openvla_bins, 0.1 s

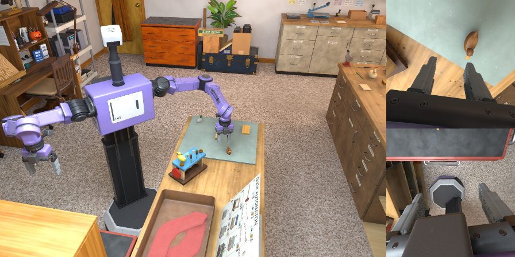R -606 175 1176, 1 83 56, -100 0 2, 94. L 179 74 1689, 1 83 56, 98 -10 14, 48. Base. Camera 1130, -1 -83 -56

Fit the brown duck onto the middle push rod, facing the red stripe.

128 128 128 128 128 128 255 135 131 136 128 131 130 131 128 128 128
